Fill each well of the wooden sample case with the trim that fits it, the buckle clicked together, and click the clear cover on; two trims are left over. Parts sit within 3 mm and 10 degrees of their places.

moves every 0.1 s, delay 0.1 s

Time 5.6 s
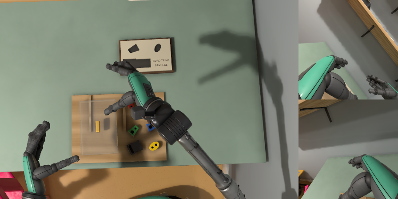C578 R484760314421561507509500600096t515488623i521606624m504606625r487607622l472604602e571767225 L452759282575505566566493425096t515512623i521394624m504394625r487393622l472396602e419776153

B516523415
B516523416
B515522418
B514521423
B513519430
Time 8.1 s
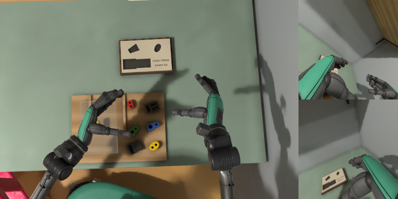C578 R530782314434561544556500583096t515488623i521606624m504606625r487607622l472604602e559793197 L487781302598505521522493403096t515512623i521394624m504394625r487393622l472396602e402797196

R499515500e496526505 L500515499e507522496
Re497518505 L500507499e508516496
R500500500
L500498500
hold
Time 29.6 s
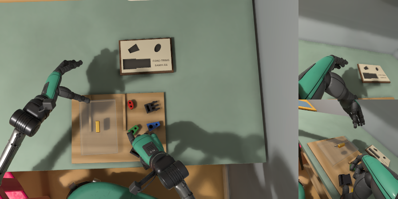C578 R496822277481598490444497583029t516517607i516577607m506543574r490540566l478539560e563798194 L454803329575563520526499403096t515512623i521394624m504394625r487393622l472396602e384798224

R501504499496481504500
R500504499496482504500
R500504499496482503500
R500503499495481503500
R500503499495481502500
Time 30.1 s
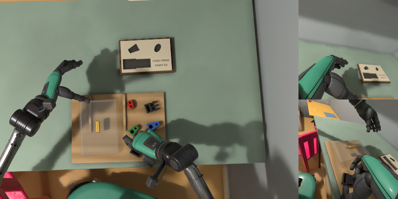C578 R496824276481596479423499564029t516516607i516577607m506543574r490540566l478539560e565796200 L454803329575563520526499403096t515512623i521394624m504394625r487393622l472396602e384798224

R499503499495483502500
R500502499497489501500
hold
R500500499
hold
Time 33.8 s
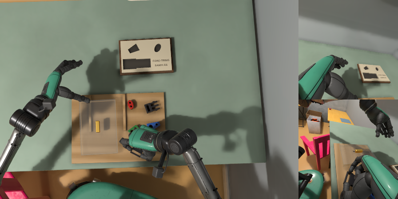C578 R494819277484594470412500547018t517524607i517568608m506544563r490541557l478542551e563793210 L454803329575563520526499403096t515512623i521394624m504394625r487393622l472396602e384798224

R500476507499501500500r500502499
R500489520499505501500
R500500535499510502500
R501504547500515502500
R501504554500517503500t500508497i502491497
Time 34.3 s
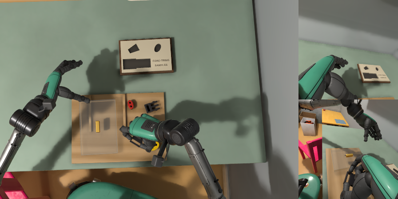C578 R494814289478593471418499558018t517524607i517568608m506545563r490543556l478542551e560791218 L454803329575563520526499403096t515512623i521394624m504394625r487393622l472396602e384798224

R501505556500518503500
R502506556500518502500
R502506556501518502500
R502506557501519501500
R502507557500520501500
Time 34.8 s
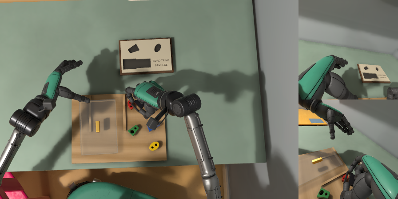C578 R494817315467592477437497577017t517524607i518568608m506545563r490543556l478542551e552788228 L454803329575563520526499403096t515512623i521394624m504394625r487393622l472396602e384798224

R501507556500520501500
R501508554500520500500
R500509551500520499500
R498510547500519498500e476470527
R497511540500518497500e477467525
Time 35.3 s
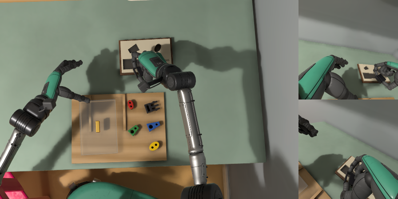C578 R493821344460591488469499595017t517524607i518568608m506545563r490543556l478542551e537775245 L454803329575563520526499403096t515512623i521394624m504394625r487393622l472396602e385798224

R497511534500518496500e474466522
R498511525500516495500e471470517
R498509517501512495500e473475512
R500506510501508495500e481484507
Re490492503
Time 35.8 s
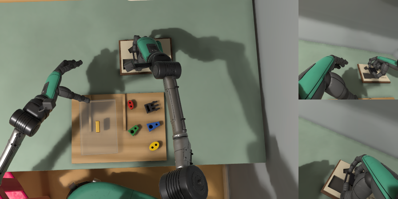C578 R492826356465594496491501600017t517524607i518568608m506545563r490543556l478542551e525761253 L454803329575563520526499403096t515512623i521394624m504394625r487393622l472396602e384798224

hold
hold
R500500500
hold
hold
R493499496501501500500
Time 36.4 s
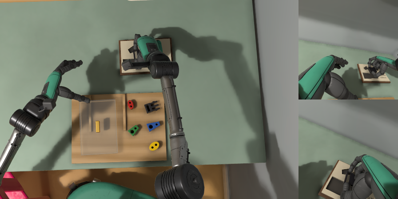C578 R493826357466594497492500600017t517524607i518568608m506545563r490543556l478542551e524760253 L454803329575563520526499403096t515512623i521394624m504394625r487393622l472396602e384798224

R485499489501502500500e529526489
R481503483500503500500e529523489
R481506483500503501500e520513493
R485507488e511507496
R492506495e503500500
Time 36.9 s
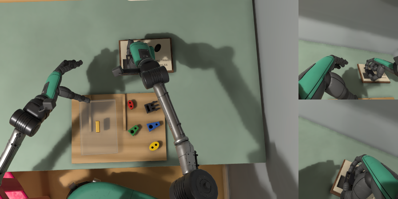C578 R485828351466594499496499600017t517524607i518568608m506545563r490543556l478542551e535769249 L454803329575563520526499403096t515512623i521394624m504394625r487393622l472396602e384798224

R498504500499500500500e498497502
R501503501e497496502
R501503501e498497502
R501503501e498497502
R500504500e498498501
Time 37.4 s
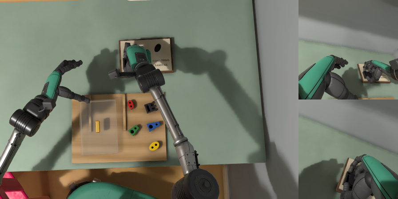C578 R484830351466594499497500600017t517524607i518568608m506545563r490543556l478542551e534767250 L454803329575563520526499403096t515512623i521394624m504394625r487393622l472396602e384798224

R500504500e499498501
Re500498501
hold
hold
R500499498
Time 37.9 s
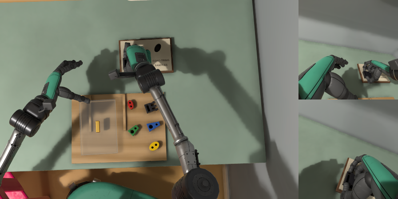C578 R484830351466594499497500600018t517524607i518568607m506545563r490543556l478542551e534766251 L454803329575563520526499403096t515512623i521394624m504394625r487393622l472396602e384799224

R500495497
R500496498e506496501
R500499500e502494502
R500503500e498495502
R500504500t501506497i500493497e497498501
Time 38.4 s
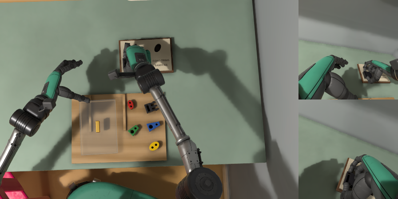C578 R484829350466594499497500600017t517524607i518568608m506545563r490543556l478542551e536765251 L454803329575563520526499403096t515512623i521394624m504394625r487393622l472396602e384798224

R500502501t501504498i500495498e497497501
R500501501e498497501
R500500500e501498501
R500500499l500500501e502500499
Re502500500
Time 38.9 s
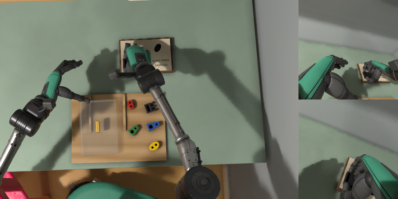C578 R484830350466594499497500600017t518524607i517568608m506545563r490543556l478542551e535764251 L454803329575563520526499403096t515512623i521394624m504394625r487393622l472396602e384798224

hold
R501501500
R501501501
hold
hold
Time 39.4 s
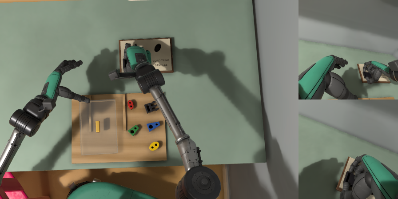C578 R484831350466594498497500600017t518524607i517568608m506545563r490543556l478542551e535764251 L454803329575563520526499403096t515512623i521394624m504394625r487393622l472396602e384798224

Rt499504498i501494498
Li499500500m500507500r500502500
Li497500500m500533494r500520501l501508504
Rl500500499 Li495500500m501555473r501552487l503537506
Lm502549457r502561457l507561486
Li497500500m502526462r502540448l506552460
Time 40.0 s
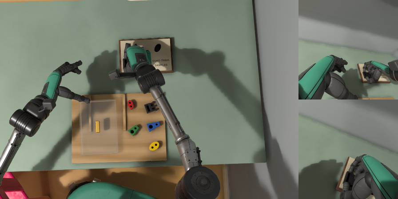C578 R484831350466594499497500600017t518524607i517569608m506545563r490543556l478542551e535764251 L454803329575563520526499403078t515512623i517395624m505442608r488434615l474422609e384798224

Lr502512463l504525456
Lm500503492r501501488l500503475
Lm500501494r500500498l500500492
Rt499503499i500495499 L503501499500500501500t500498501i500507502m500500496r500500497l500499495
Rt500501500i500498500 L516505495498499505500t500492501i500512501
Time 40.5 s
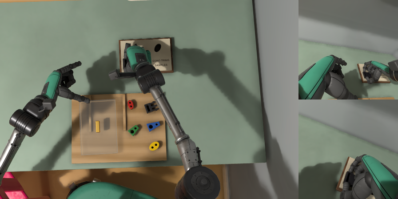C578 R484831350466594499497500600017t518524607i517569608m506545563r490543556l478542551e535764251 L454803329575563520526499403071t515512623i515395624m506457575r490460569l479462563e385799224

Rt500499500i500501500 L531509489497499510500t500488501i500515501
Rt500498500 L542512485496498514500t500487501i500511500
R500499500t500497500i500502500 L547514484495498516500i500511500
R500490499t500497500i500503500 L548514483495497516500i500512500
R503481499500500501500t499495500i499506500m500499502r500499502l500499501 L548514483495497517500t500497498i500511500
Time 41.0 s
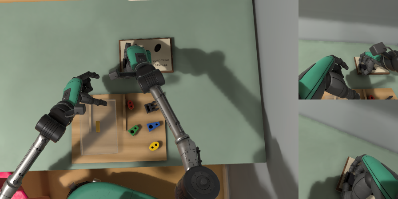C578 R484831350466594498497500600021t518522607i517570608m506545563r490543556l478542551e536764252 L471809323560578517529498404045t515496626i515416626m506457574r490460566l478461560e400804230

R518476496501501506500i499505499m500499506r500498504l501498504 L549514483495497517500t500492499i500505500
R536477492501502512500t499498500m500498507r500497505l501497504 L550514483495498516500t500489500i500503500e540499527
R550477488500503517500m500499507r500499506l501499505 L550515483495498516500t500488500i500502500e532491536
R554475487500503519500m500500505 L547515484495498516500t500498500i500505499r500500499e529485542
R555474487500503519500m500501504r500500504l500500502 L540513486496498514500t500495500i501509499m500500498r500500498l501500498e531485536
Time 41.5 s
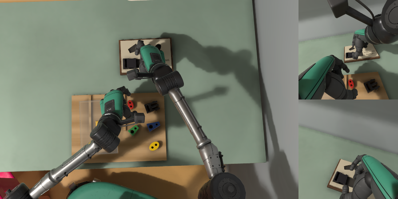C578 R498819347451587501500499600026t516518607i516576607m506542571r490540562l478539556e558764244 L495817314535593512534499406028t515484624i515425626m506457574r490460566l478461560e419802245

R555474486500502519500l500500502 L532510489497499511500t500498500i500499500m500499500r499500500l501500500e532489522
R555474486500502520500r500500502 L519505493498499507500t500496500i500501500m500499500r500500501
R554474487501503520500r500500501l501500502 Li499496501m500500501r500500501
R548478488501503517500 L500500499i499498500
R539482490500502514500
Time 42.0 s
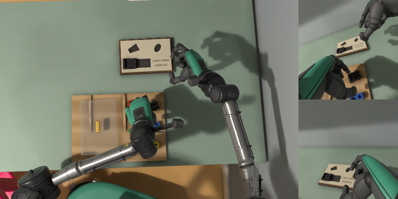C578 R524805341426567505506499600027t517518607i516576607m506543574r490540566l479539559e573769231 L506821310522597509537501407024t515481624i515427626m506456574r490460566l479461560e428800251

R523489494500500509500 Li500499500
hold
R500500500500500501500 L500500500
hold
R500500499
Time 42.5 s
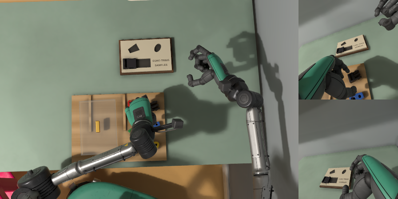C578 R532801340419558506507500600027t517518607i516576607m506543574r490540566l479539559e574770228 L506821311522597509536500407025t515481624i515425626m506456574r490460566l479461560e428800251

hold
hold
hold
L497506506500502500500
L494513511500503500500
L494517510
